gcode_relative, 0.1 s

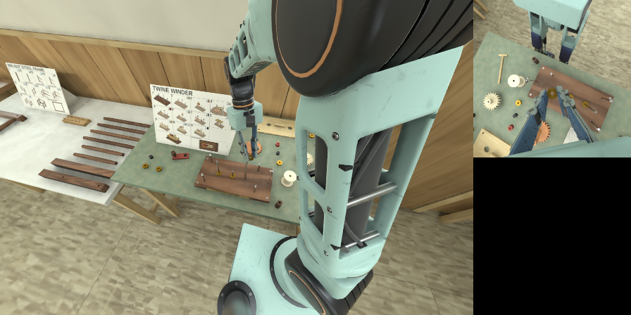R 332 200 222, -24 -23 -94, -67 74 -1, 23. Base. Camera -11 155 691, 55 16 -82, 27 -96 0

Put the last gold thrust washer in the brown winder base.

G91 G1 X-1.0 Y3.2 Z-2.8 A0.0 B0.0 C0.0 S0.2
